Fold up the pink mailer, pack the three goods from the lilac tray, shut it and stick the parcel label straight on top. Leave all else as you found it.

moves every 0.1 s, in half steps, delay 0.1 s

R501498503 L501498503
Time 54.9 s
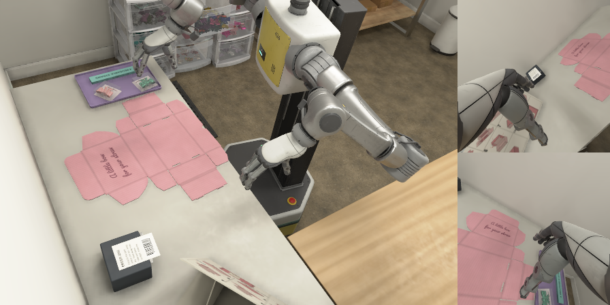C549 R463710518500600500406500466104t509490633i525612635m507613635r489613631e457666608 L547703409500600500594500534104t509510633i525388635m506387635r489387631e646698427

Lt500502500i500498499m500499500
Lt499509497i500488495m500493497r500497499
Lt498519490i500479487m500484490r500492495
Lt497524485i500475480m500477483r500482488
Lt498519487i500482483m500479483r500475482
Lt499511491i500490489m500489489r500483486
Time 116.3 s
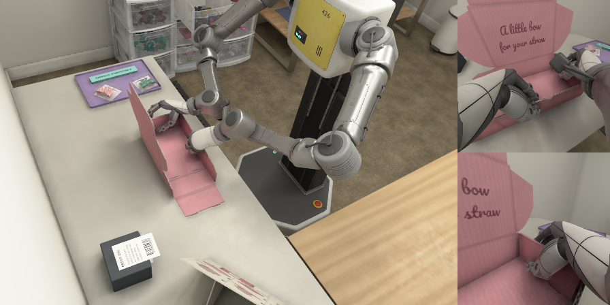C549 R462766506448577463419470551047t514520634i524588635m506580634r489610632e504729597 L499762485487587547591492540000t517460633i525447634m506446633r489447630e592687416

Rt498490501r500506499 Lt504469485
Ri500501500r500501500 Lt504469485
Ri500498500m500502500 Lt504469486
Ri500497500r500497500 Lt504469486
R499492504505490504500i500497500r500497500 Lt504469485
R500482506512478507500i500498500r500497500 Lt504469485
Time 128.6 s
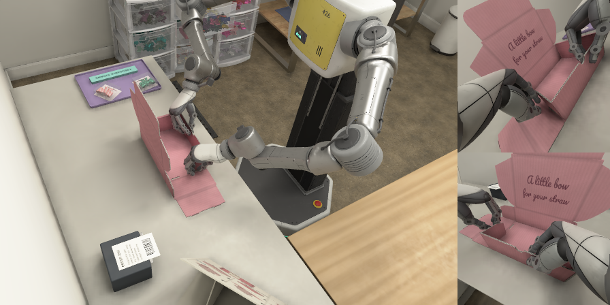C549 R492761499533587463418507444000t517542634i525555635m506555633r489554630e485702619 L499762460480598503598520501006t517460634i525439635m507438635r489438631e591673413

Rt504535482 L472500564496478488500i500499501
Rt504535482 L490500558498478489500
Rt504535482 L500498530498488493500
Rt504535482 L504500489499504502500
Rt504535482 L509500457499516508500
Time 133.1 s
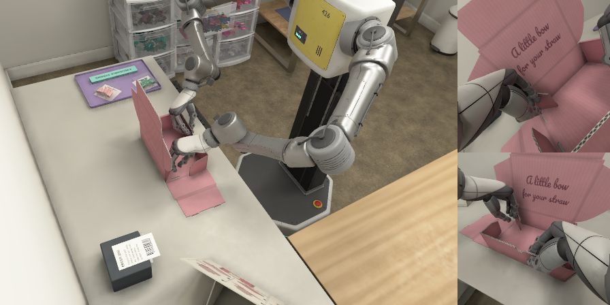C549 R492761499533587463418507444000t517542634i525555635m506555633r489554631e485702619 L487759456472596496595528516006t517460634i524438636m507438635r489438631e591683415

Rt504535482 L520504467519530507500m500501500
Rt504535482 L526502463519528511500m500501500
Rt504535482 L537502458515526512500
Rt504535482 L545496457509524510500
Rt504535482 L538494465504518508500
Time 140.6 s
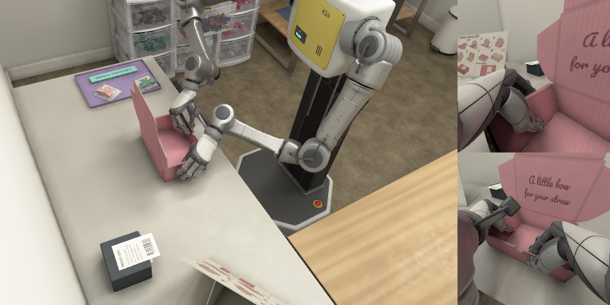C549 R492761499533587463417507444000t517542634i525556635m507555634r489554630e484700618 L489765455442578476499529596039t513486634i525432636m507429635r489429632e601745466

Rt504535482 Li500506500m500505500r500506500
Rt504535482 Li500501499m500505500r500506500
Rt504535482 L501508496m500505500r500506500
Rt504535482 Lm500505500r500506500
Rt504535482 Lm500505500r500506500
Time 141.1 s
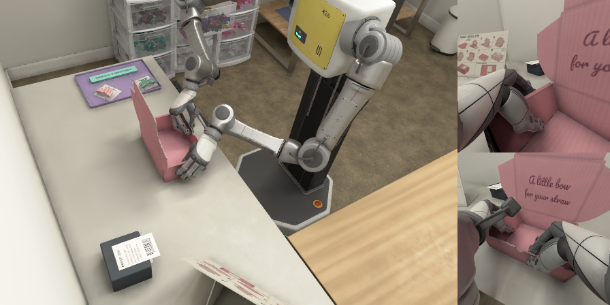C549 R492761499533587463417507444000t517542634i525556635m507555634r489554630e484700618 L489765455442578476499529596036t513486634i525432635m507436635r489438632e601745466

Rt504535482 L504506495i501500500m500505500r500506500
Rt504535482 Lm500505500r500505500
Rt504535482 Lm500505500
Rt504535482 Lt501488499i499504499m500501499r500498500
Rt504535482 Lt503473496i498512496m499504497
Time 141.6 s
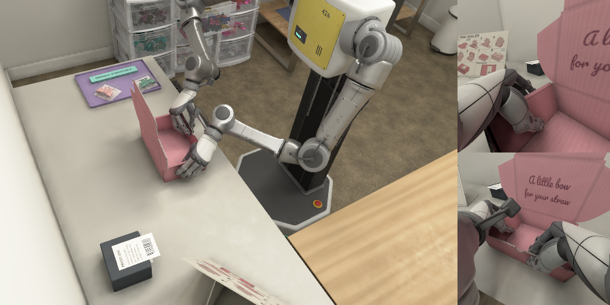C549 R492761499533587463417507444000t517542634i525556635m507555634r489554630e484700618 L489765455442578476499529596032t513486634i525432635m507443635r489444632e601745466

Rt504535482 Lt504460490i497519493m499507495
Rt504535482 L502506494t504459488i497521492m499509495
Rt504535482 Lt504459488i497523491m500511495r500501500
Rt504535482 Lt503465489i497524491m500512495r500503500
Rt504535482 Lt501474491i497523491m500512496r500506500
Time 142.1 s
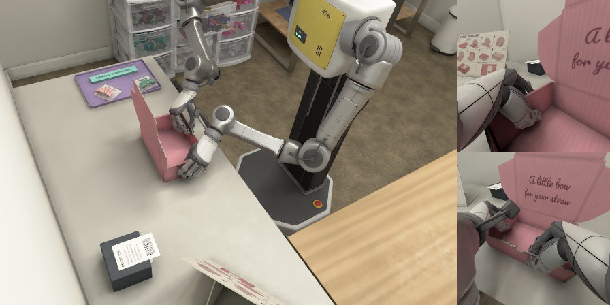C549 R492761499533587463417507444000t517542634i525556635m507555634r489554630e484700618 L489766455442578475498529596007t516466632i524438634m507447633r489442632e601745466

Rt504535482 Lt500474490
Rt504535482 Lt500474490i497522490
Rt504535482 Lt500473490i495521491
Rt504535482 L501500498500500500500t499473490i497522490
Rt504535482 Lt498473490m502509495
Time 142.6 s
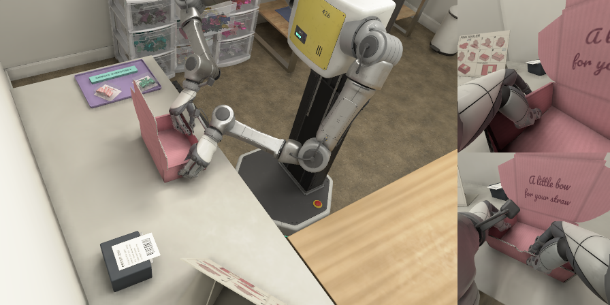C549 R492761499533587463417507444000t517542634i525556635m507555634r489554630e484700618 L489765455442578475497529596004t516467632i519442634m503451633r489448632e601745466

Rt504535482 Lt498473489
Rt504535482 Lt497473489
Rt504535482 Lt497473489
Rt504535482 Lt496474490i501518491m499509494
Rt504535482 Lt498487496i501509496m499505497
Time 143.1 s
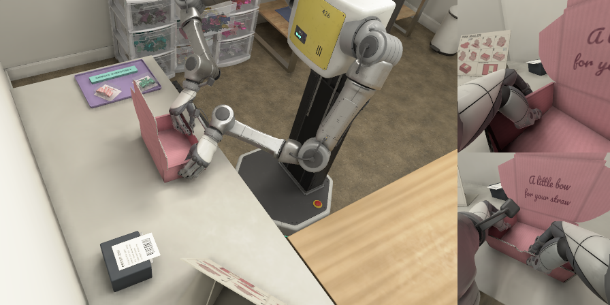C549 R492761499533587463417507444000t517542634i525556635m507555634r489554630e484700618 L490765455442578475497529596005t516467632i521442634m504450633r489447632e601745467

Rt504535482 Lt500501500i499500500m501500500
Rt504535482 Li499500500m502499501r500499500
Rt504535482 Li500499500m500498500
Rt504535482 Lt500500499i500499500m500498500r500498500
Rt504535482 Lt500501500i500499500m501498500r500497500
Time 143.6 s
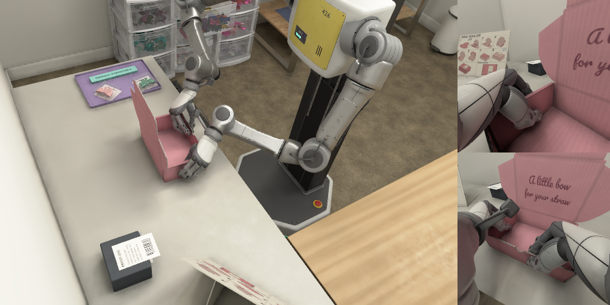C549 R492761499533587463417507444000t517542634i525556635m507555634r489554630e484700618 L489765455442578475498529596010t515470632i520440634m506448634r489446632e601745466

Rt504535482 Lt499504500i500495500m501493500r500494500
Rt504535482 Lt499508501i501488500m501485501r500488500
Rt504535482 Lt498512501i501484500m500482501r500484500
Rt504535482 Lt498511501i501486501m500483501r500483500
Rt504535482 Lt498509501i502488501m500484501r500482500
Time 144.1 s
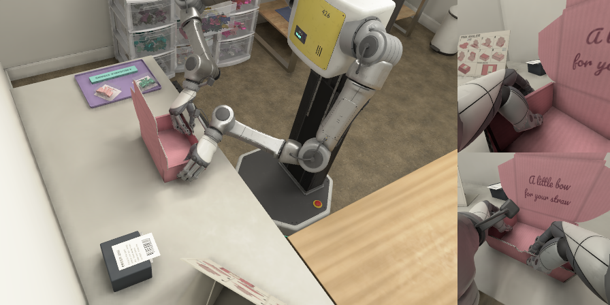C549 R492761499533587463417507444000t517542634i525556635m507555634r489554630e484700618 L489765455442578475498529596043t513483634i522422635m507426635r489426632e601745466

Rt504535482 Lt499508500i502490500m500489500r500485500
Rt504535482 Lt499505500i503494500m500489500r500490500
Rt504535482 Lt500501500i502497500
Rt504535482 Lm500496500
Rt504535482 L500500500t500498500
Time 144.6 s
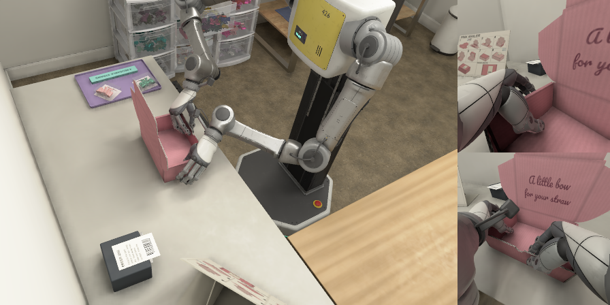C549 R492761499533587463417507444000t517542634i525556635m507555634r489554630e484700618 L489765455442578475498529596058t512488634i525414635m507413635r489413632e601745466

Rt504535482 L500496500496510499500t500497500
Rt504535482 L500488500489524496500
Rt504535482 L503484499486530493500
Rt504535482 L503480499486530493500
Rt504535482 L500480500486530493500e518480449
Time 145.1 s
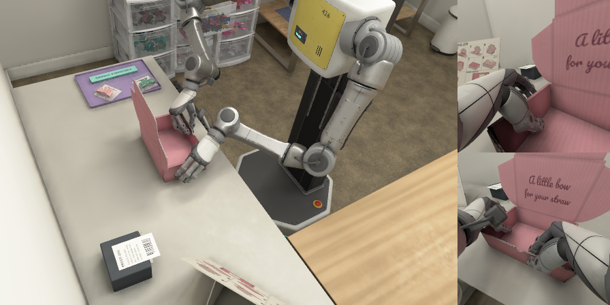C549 R492761499533587463417507444000t517542634i525556635m507555634r489554630e484700618 L490762455441578479517537591056t513486634i525414635m507413635r489413632e605743459

Rt504535482 L500480500485530495500e517476449
Rt504535482 L500484500480524497500
Rt504535482 L501486503473518499500
Rt504535482 L500490506471516498500
Rt504535482 L495492507472516496500
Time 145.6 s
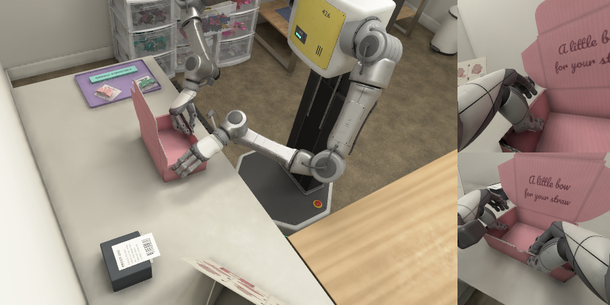C549 R492761499533587463417507444000t517542634i525556635m507555634r489554630e484700618 L489758456440575474538556574056t513485634i525414635m507413635r489413632e608738449

Rt504535482 L494492504477518492500
Rt504535482 L492494504482522485500e494472464
Rt504535482 L493500502491520484500t500499500
Rt504535482 L494508498498512487500
Rt504535482 L495514496504504489500
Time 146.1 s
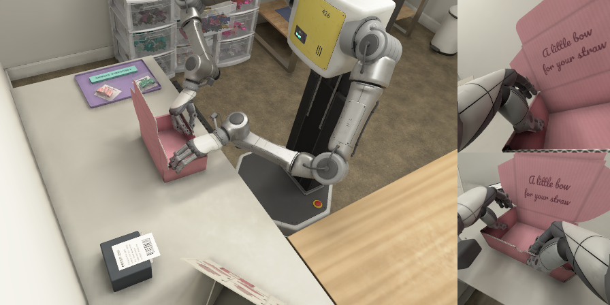C549 R492761499533587463417507444000t517542634i525556635m507555634r489554630e484700618 L488758457444579474554558561056t513486634i525414635m507413635r489413632e607733443

Rt504535482 L495516496506502489500t500498500
Rt504535482m499493496 L497516497505502491500
Rt504535482 L498516495
Rt504535482
Rt504535482 Li499505501
Rt504535482 Li499506501
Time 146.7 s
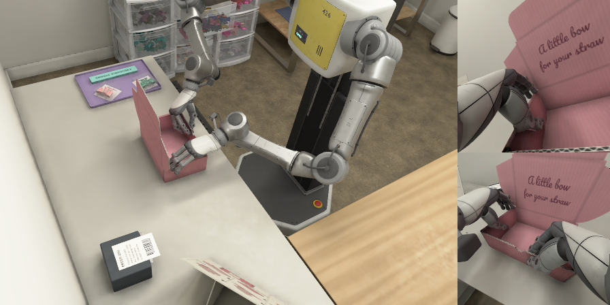C549 R492761499532587463417507444000t517543634i525556635m507555633r489554630e484700618 L487759457446581476557555561057t513484634i525410635m507413635r489413632e606732442

Rt504535482 Li499507501
Rt504533484i495481491 Lt500501500i499506500m500499500r500499500
R503518503t502517493i498490496m499497498r500499500 L498506495501500498500t500502500
R503512503t500500499i499500500m500500501r500501500 L499490497499498502500i499507500
R504504501t500499500i499501500m500501500 L504468501499498504500e496494492
R506496502r500501500 L508444507i500504500e494486487
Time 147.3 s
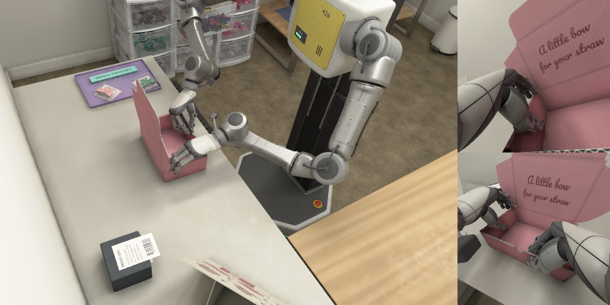C549 R492762499533587464417508444001t517540634i526557636m507556634r489555630e484700618 L487756456445580475555557561056t512487634i524416636m507412635r489412632e606732442

R506488502t500501500i500501500m500501500r500501500 L509434510i501498500e492484487
Rt500500499i499501500m500502500r500502500 L511440510i501496500e491488490
Rt499496499i500506499m500505500r500506500 L508462507
Rt499491500i500514500m500509501r500510500 L504482501i500498500
Ri500512499m500510501r500510501 L500496500
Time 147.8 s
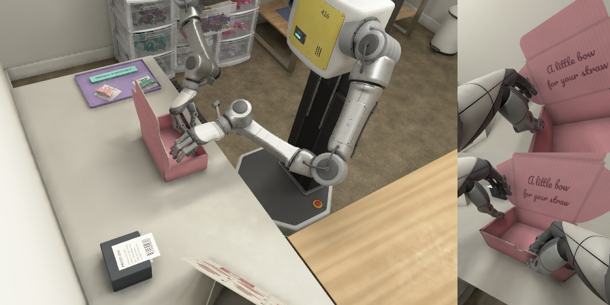C549 R493761499533587464417508444007t516538633i525561635m507560634r489560630e484699618 L489744458445580475555557561058t513486634i525413636m507412635r489412632e605730439

Rt499496501i499506500m500507501r500508501
Rr500505501
Ri500499500
Ri500499500
L504500501
hold
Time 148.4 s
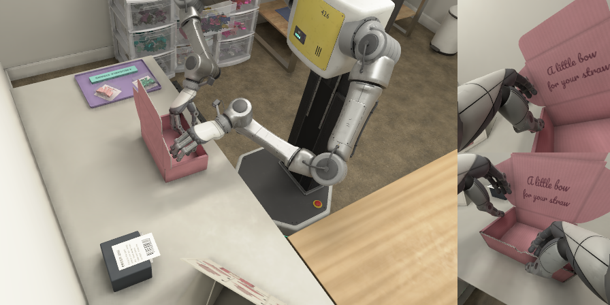C549 R492761499533587464417508444021t515532634i525570635m507569635r489570631e484699618 L489744458445580475555557561058t513486634i525413636m507412635r489412632e605730440

hold
R501496503m500501500 L507498498
R494478511t499496499i500504500m500504500r500504500 L524490492
R485456518t499493499i500507500m500508500r500507500 L540480485504502501500
R480444525502498501500t498490500i500510500m500510500r500510500 L532474471518508504500
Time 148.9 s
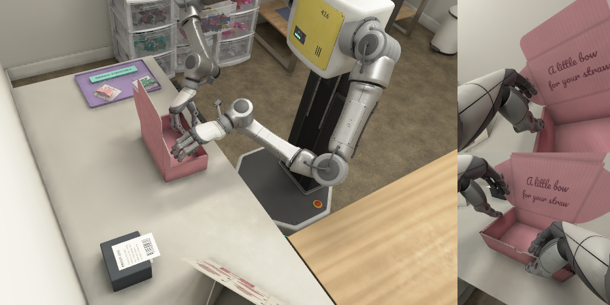C549 R491758501533587464417508444026t515530634i525572635m507572635r489572631e482695621 L492743457445580476555557561058t513486634i525413636m507412635r489412632e609729437

R474444531503498503500t498489500i500510500m500511500r500511500 L514472461530512506500e544470456
R455454541509492512500t498489500i500511500m500511500r500511500e482426525 L499472455533512508500e537464456
R442470554515488518500t498489500i500511500m500511500r500511500e484418526 L493474455533514508500e533464461
R434480559520484522500t498489500i500511500m500510500r500511500e489424526 L492474457535514509500e532466465
R433484561521482525500t498489500i500511500m500510500r500510500e494434523 L492474457535514509500e529466468
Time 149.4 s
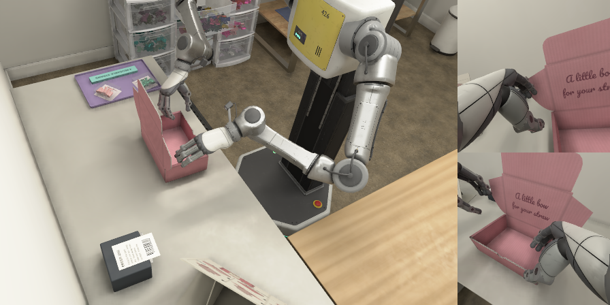C549 R479747512526593473421505439060t512513634i525589635m507589635r489590631e479677628 L493736447439579504560543568058t513486634i525413636m507412635r489412632e620721427

R433486563521482525500t498490500i500510500m500511500r500510500e498438523 L492474457535512509500e525466471
R433490563521484525500t498490500i500510500m500511500r500510500e500442523 L492474457533512508500
R428492563519482524500t499492500i500508500m500508500r500508500 L490476456533514508500
R422496561518482521500 L490476456533514508500
R418502557514482516500 L490474456535512510500
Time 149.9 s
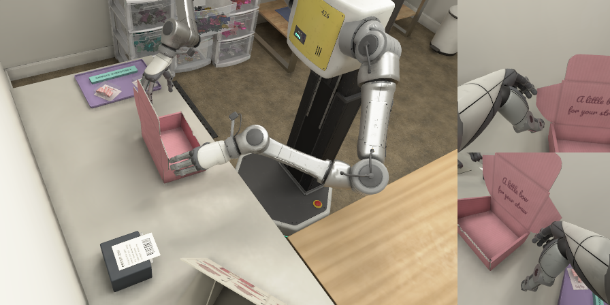C549 R457745531506600495433500426092t510497634i525606635m507605635r489606632e479662635 L490729436436567539567523571058t513486634i525413636m507412635r489412632e626711419

R415506552509482512500 L490476458535512509500
R412514549504482508500 L490478458533514508500
R410518544503480503500e493470485 L491478461531512507500
R410520544502480501500e489462466 L497486473519506505500e493466485
R413516541499482502500e484454450 L502494490e496484492
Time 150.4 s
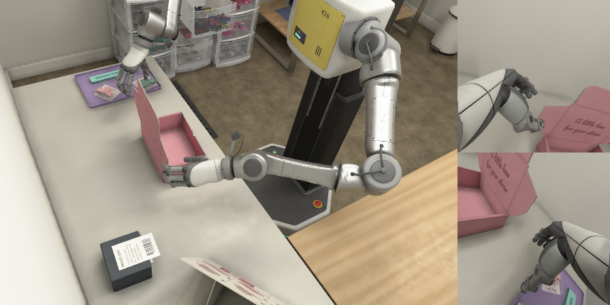C549 R435748542501600500446501416093t510496634i525606635m507605635r489606632e479654634 L487723427438549561573508568058t513486634i525413636m507412635r489412632e626698413

R431514532499488502500e484456439 Le494496498
R447504523501492503500e485454435
R456504520501492503500e489494460
R459506519501492503500e496536494
R460512522502492501500e497568509
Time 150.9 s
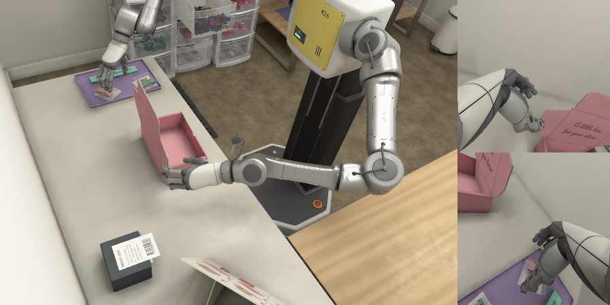C549 R418752549500600499455499411093t510496634i525606635m507605635r489606632e476649625 L487723427438548562573508568058t513486634i525413636m507412635r489412632e626698412

R454512526502490501500e499572504 Le494498500
R470508517501492498500
R491500507
hold
hold
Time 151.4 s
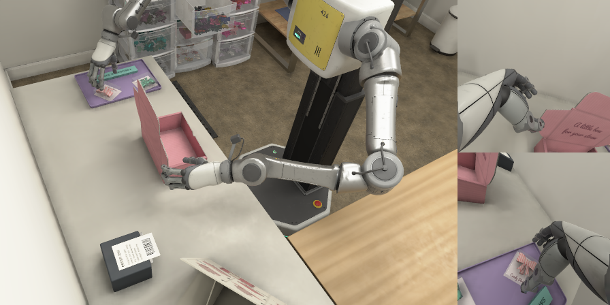C549 R410754553501600500460500408093t510496634i525606635m507605635r489606632e476659627 L487723427438548562573508568058t513486634i525413636m507412635r489412632e626698412

hold
hold
R500524500
R497546501499502502500
R499556502
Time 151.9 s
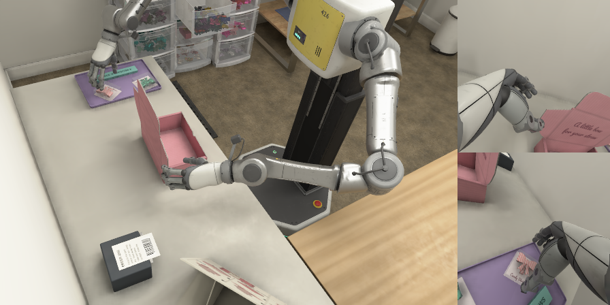C549 R410759553500600500460500409093t510496634i525606635m507605635r489606632e476663625 L487723427438548562573508568058t513486634i525413636m507412635r489412632e626698412

R499550502
R502542501
R504532501500500500500
R504516501 L502498501
R502504501
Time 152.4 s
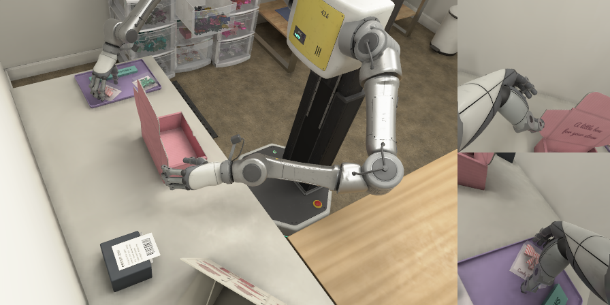C549 R410769553501600500459500409093t510496634i525606635m507605635r489606632e476671623 L487723427438548562573508568058t513486634i525413636m507412635r489412632e626698412

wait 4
R503496499
hold
hold
R504496501
hold
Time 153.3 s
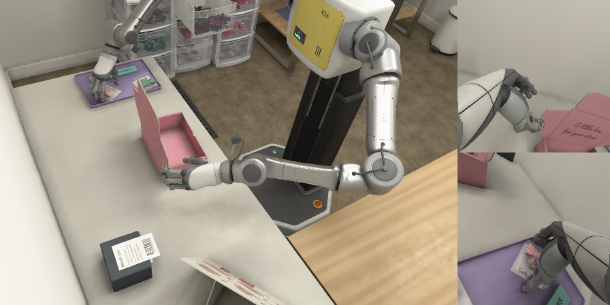C549 R410769553500600500459500409093t510496634i525606635m507605635r489606632e476671623 L487723427438548562573508568058t513486634i525413636m507412635r489412632e626698412

hold
Rt500502500i500496500m500496500r500497500
Rt501506500i500493500m500493500r500494500
Rt501508500i500490500m500490500r500491500
Rt502510500i500490500m500489500r500490500
Rt502510500i500495500m500495500r500490500
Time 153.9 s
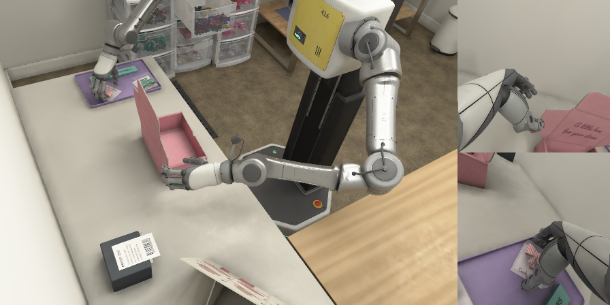C549 R410769553500600500459500409077t511503634i525597635m507597635r489598632e476671623 L487723427438548562573508568058t513486634i525413636m507412635r489412632e626698412

Rt500499500i500495500m500495500r500496500
Rt500502500i500498500m500499500r500500499
Rt500507500i500496500m500498500
Rt501514500i500496500r500498500
Rt500512500i500495500m500498500
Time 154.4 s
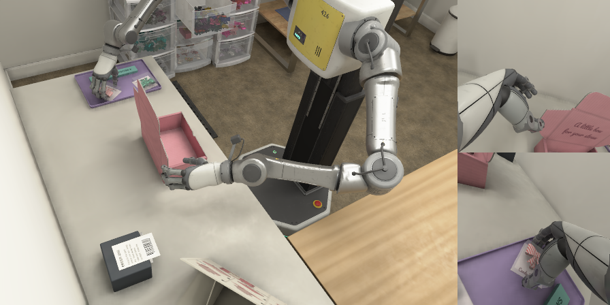C549 R410769553500600500459500409070t511506634i525593635m507593635r489593631e476671623 L487723427438548562573508568058t513486634i525413636m507412635r489412632e626698412

Rt500512500i499493500m500495500
Rt500512500
Rt500512500
Rt500512500
Rt500512500
R502482501t500512500e496490492
R502454501t500512500e497466501
R513428494500502500500t500512500e498438510
R535416487500506500500t500512500
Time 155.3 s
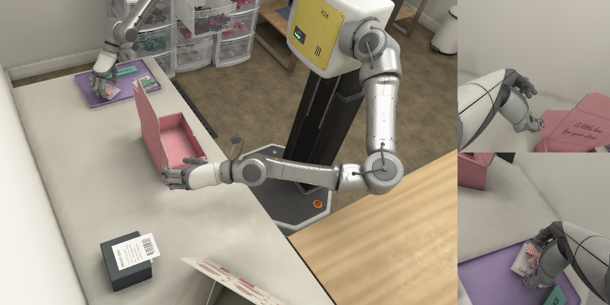C549 R410763553500600500459500409069t511506634i525592635m507592636r489592631e476663624 L487723427438548562573508568058t513486634i525413636m507412635r489412632e626698412

R548428479500508500500t500512500
R552456479502510501500t500512500i500494500e502424490
R557482478501510498500t500512500e504470506
R564490476499510497500t500512500
R579490471499514497500t500512500
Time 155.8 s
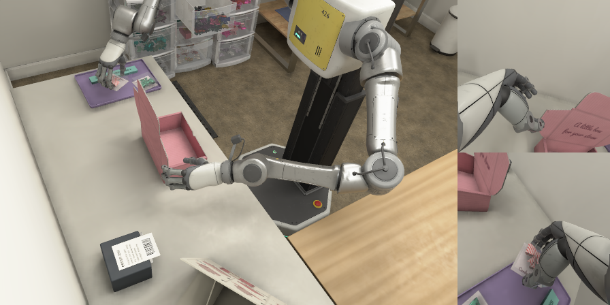C549 R422750548500600501452501412069t511506634i525592635m507592636r489592631e477650629 L487723427438548562573508568058t513486634i525413636m507412635r489412632e626698412

R591480465498518499500t500512500
R599476457497518501500t500512500
R598476453497518501500t500512500
R593480444500520500500t500512500e492528480
R588484434500520500500t500512500e485526458
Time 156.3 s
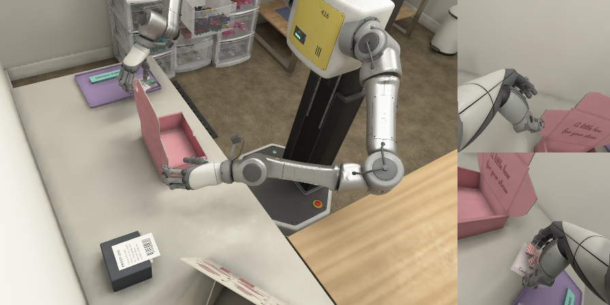C549 R446745537500600500438500421069t511506634i525592635m507592636r489592631e480660636 L487723427438548562573508568058t513486634i525413636m507412635r489412632e626698412

R579490422498518499500t500512500e480532437
R570496417499516497500t500512500e479538422
R562500410501516498500t500512500e479536405
R557502406500516500500t500512500e482534396
R554502403500516500500t500512500e488532385
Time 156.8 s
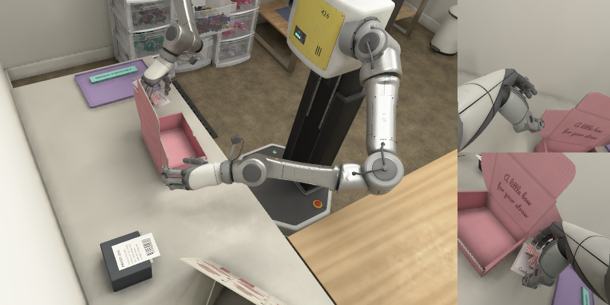C549 R465744515500600500426500433069t511506634i525592635m507592636r489592631e475669615 L487723427438548562573508568058t513486634i525413636m507412635r489412632e626698412

R554502405500516500500t500512500e496532382
R554502405499516502500t500512500e504532384
R556502405499516502500t500512500e511528381
R552500408500516500500t500512500e519526383
R551500412500516500500t500512500e525522390
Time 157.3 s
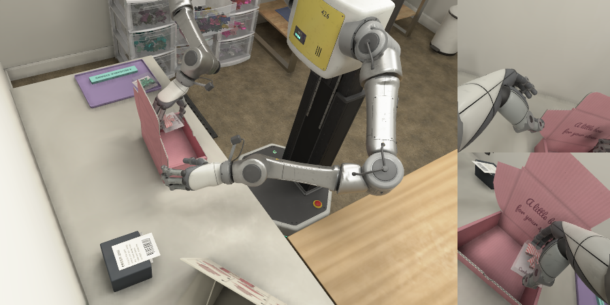C549 R479745489500600500416500445069t511506634i525592635m507592636r489592631e476676585 L487723427438548562573508568058t513486634i525413636m507412635r489412632e626698412

R544502425499514502500t500512500e527520408
R537500439499510502500t500512500e526514422
R522498463t500512500
R509498488498502499500t500513500
Rt500513500
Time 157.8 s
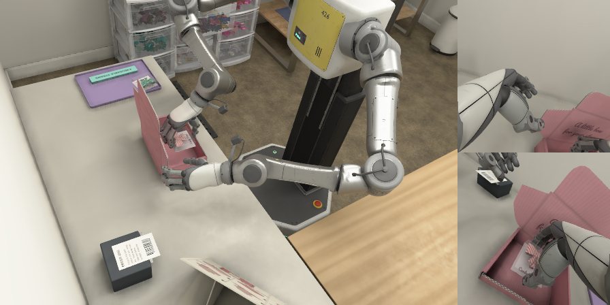C549 R488746472500600500411500453069t511506634i525592635m507592636r489592631e481679568 L487723426438548562573508568058t513486634i525413635m507412635r489412632e626698412

Rt500512500
Rt499512500
Rt499512500
R501500503t499512500
R501500504t499512500
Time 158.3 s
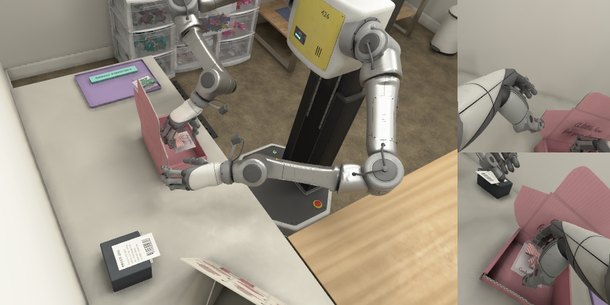C549 R488746472500600500411500453069t511506634i525592635m507592636r489592631e481679568 L487723427438548562573508568058t513486634i525413635m507412635r489412632e626698412

Rt499512500
Rt499512500
Rt499512500
Rt499512500
R497508501500502500500t499512500
R495530496500504500500t499512500
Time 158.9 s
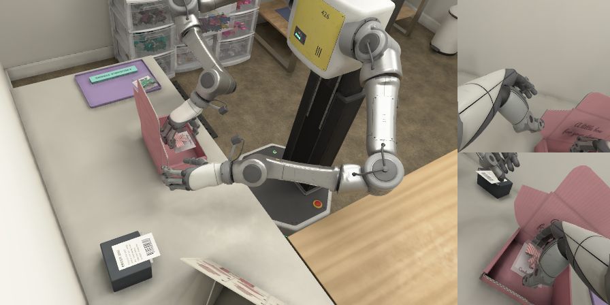C549 R488747473500600500411500454069t511506634i525592635m507592636r489592631e482680568 L487723427438548562573508568058t513486634i525413636m507412635r489412632e626698412

R494552494500504500500t499512500
R495566496499504502500t499512499e517538487
R497568501t499513499e517538489
R502558501t499512500e515536493
R501550503t499512500e514532497
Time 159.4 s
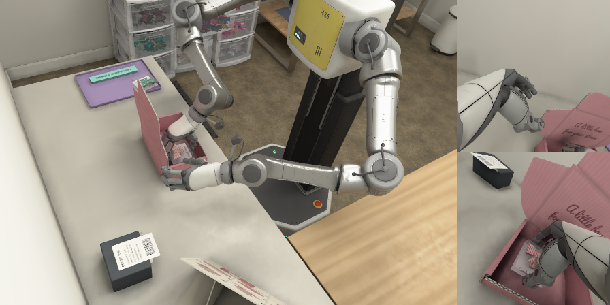C549 R487763471500600500410500456069t511507634i525592635m507592636r489592631e485689566 L487723427438548562573508568058t513486634i525413636m507412635r489412632e626698412

R501538503t499512500
R501526504t499512500
R501512504t499512500
Rt499512500
Rt499513500
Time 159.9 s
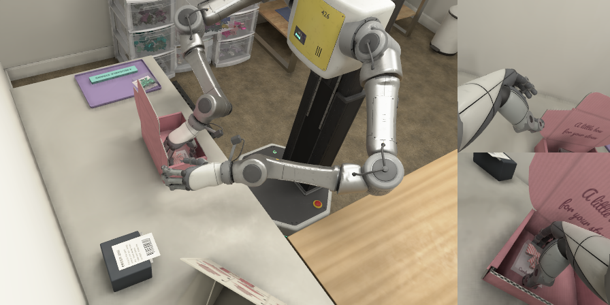C549 R487769471500600500410500456072t511505634i525593635m507593635r489593631e487693566 L487723427438548562573508568058t513486634i525413636m507412635r489412632e626698412

Rt499513500
Rt499508500i500496500m500498499r500499500
Rt500501500i500499500m500499500r500499500
Rt500499500i500501500m500501500r500501500
hold
Rt500499500i500501500m500501500r500502500
Ri500501500m500501500r500502500
Rt499497500i500504500m500504500r500504500
Rt499493500i500509500m500509500r500509500
Rt499492500i500511500m500511500r500511500
Rt499495500i500507500
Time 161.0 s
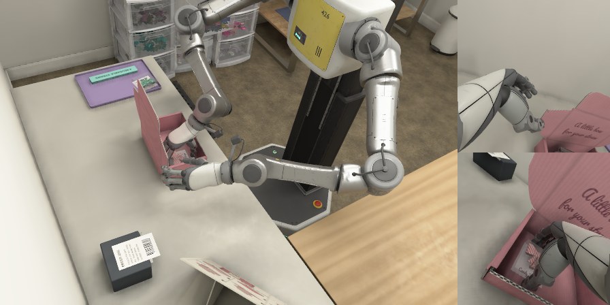C549 R487769471500600500410500456089t510497634i525603636m507602636r488603631e487693566 L487723427438548562573508568058t513486634i525413635m507412635r489412632e626698412

Rt500499500
hold
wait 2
R501468503
R501436503
R501410503e480448501
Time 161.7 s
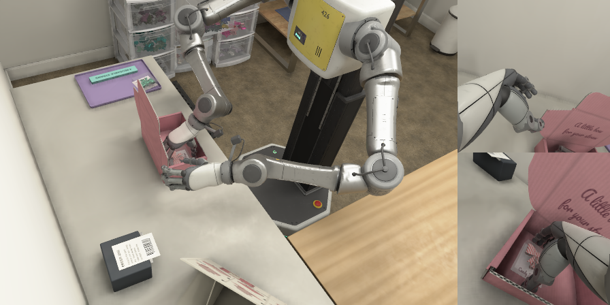C549 R486763471500600500410500456093t510496634i525605636m507606635r488606631e486690567 L487723427438548562573508568058t513486634i525413636m507412635r489412632e626698412

R502402507e477438504
R489418536500496500500e471446532
R475446568501494498500e467462567
R465472591501492498500e468476593
R459488602501492498500e473480603
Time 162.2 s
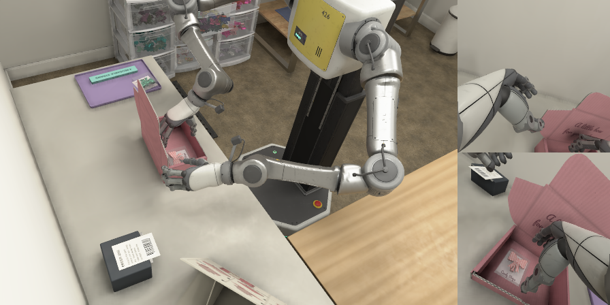C549 R483746480500600499411500454093t510496634i525605636m507606635r488606631e478678580 L487723426438548562573508568058t513486634i525413636m507412635r489412632e626698412

R456494605500490500500e479480610
R456496605502490501500e486478610
R456496603502492501500e493476608
R456496603501492498500e500474611
R456494603501490498500e507472609
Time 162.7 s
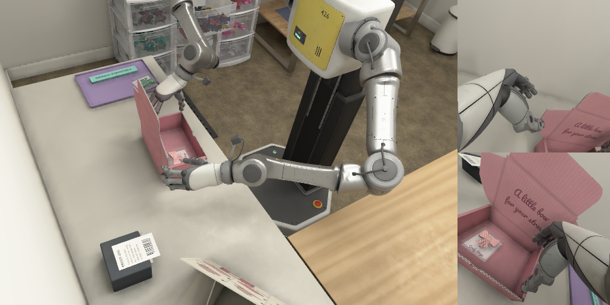C549 R470744510500600500416500446093t510496634i525605636m507606635r488606631e475672610 L487723427438548562573508568058t513486634i525413636m507412635r489412632e626698412

R456496603500490500500e514470603
R456500603500492500500
R459502602500492500500
R459508602500492500500
R459514602501494498500
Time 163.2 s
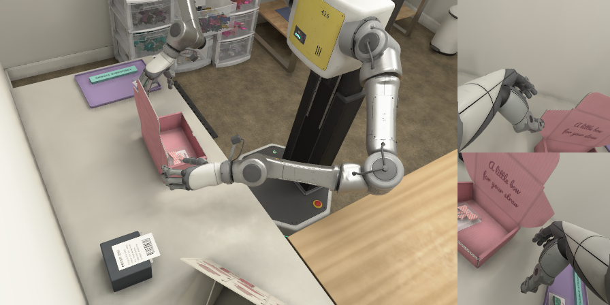C549 R460745535500600499421499439093t510496634i525605636m507606635r488606631e481665638 L487723427438548562573508568058t513486634i525413636m507412635r489412632e626698412

R459520600501496498500e532478569
R461524601500496500500e533478563
R463524597500494500500e533482557
R467524592e527488548
R468516578499496502500e524486534
